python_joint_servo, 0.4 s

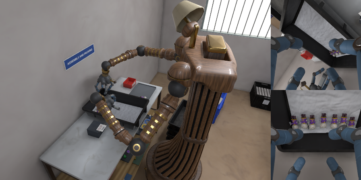R joints 31 81 -93 91 71 -83 24, 780 -106 1019, 19 -3 -98, 79 60 13, 80, tips 0 -50 179, 49 0 179, 0 50 179, -50 0 179. L joints 64 51 -69 114 94 -98 -58, 578 195 1096, -9 -64 -76, 20 74 -65, 81, tips 0 51 179, 51 0 179, 0 -50 179, -51 0 179. Torso joints 417. Base. Camera 107 1251 2067, 21 -79 -58, -97 -25 0
right.servo_j([0.545, 1.417, -1.617, 1.584, 1.232, -1.456, 0.417])
right.gripper.move(0.080)
right.move_thumb(0.000, -0.050, 0.179)
right.move_index(0.049, 0.000, 0.179)
right.move_middle(0.000, 0.050, 0.179)
right.move_ring(-0.050, 0.000, 0.179)
left.servo_j([1.121, 0.892, -1.209, 1.983, 1.637, -1.717, -1.008])
left.gripper.move(0.081)
left.move_thumb(0.000, 0.051, 0.179)
left.move_index(0.051, 0.000, 0.179)
left.move_middle(0.000, -0.050, 0.179)
left.move_ring(-0.051, 0.000, 0.179)
torso.move(0.417)
base.move(0.000, 0.000, 0.000)

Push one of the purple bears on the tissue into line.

right.servo_j([0.543, 1.388, -1.622, 1.573, 1.198, -1.413, 0.410])
right.gripper.move(0.052)
right.move_thumb(0.000, -0.034, 0.179)
right.move_index(0.034, 0.000, 0.179)
right.move_middle(0.000, 0.034, 0.179)
right.move_ring(-0.034, 0.000, 0.179)
left.gripper.move(0.082)
left.move_thumb(0.000, 0.051, 0.180)
left.move_index(0.052, 0.000, 0.179)
left.move_middle(0.000, -0.051, 0.179)
left.move_ring(-0.052, 0.000, 0.178)
